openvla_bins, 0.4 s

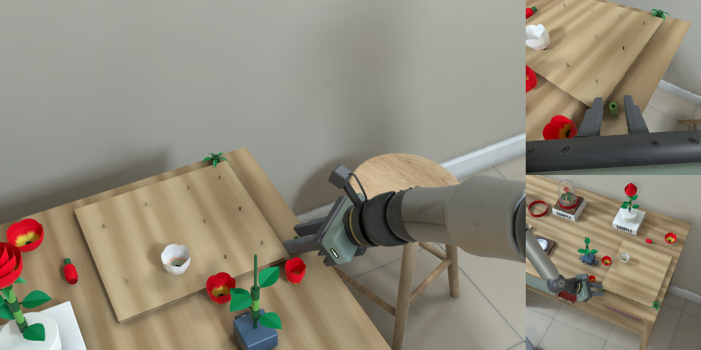R 56 101 1078, -69 21 69, 46 -61 64, 28. Base. Camera 849, 1 -72 -69

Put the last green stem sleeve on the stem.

128 128 128 128 129 129 18 128 128 128
